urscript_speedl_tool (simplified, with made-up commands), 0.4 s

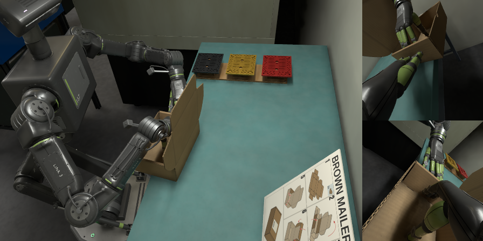R -127 809 743, 6 99 11, 36 -12 92, 95, tips 15 -12 123, 21 98 126, 3 98 127, -13 101 123, -28 105 102. L -99 837 911, 3 98 -18, -16 18 97, 22, tips 55 -104 74, 21 -135 105, 2 -147 106, -18 -145 97, -40 -122 87. Base. Camera 1690, -8 69 72, 99 11 0

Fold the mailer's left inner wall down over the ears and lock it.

right: speedl(in_tool([-0.001, 0.000, 0.010, 0.00, 0.00, 0.00]), a=5)
right: rq_move(0)
right: set_thumb([0.000, 0.000, 0.000])
right: set_index([0.002, 0.008, -0.006])
right: set_middle([0.002, 0.012, -0.006])
right: set_ring([0.002, 0.008, -0.003])
right: set_little([0.000, 0.000, 0.000])
left: speedl(in_tool([-0.002, 0.001, 0.002, 0.00, 0.00, 0.00]), a=5)
left: rq_move(164)
left: set_thumb([0.000, 0.000, 0.000])
left: set_index([0.004, -0.011, -0.014])
left: set_middle([0.006, -0.003, -0.006])
left: set_ring([0.000, 0.000, 0.000])
left: set_little([-0.001, -0.004, -0.005])
set_base([0.000, 0.000, 0.000])
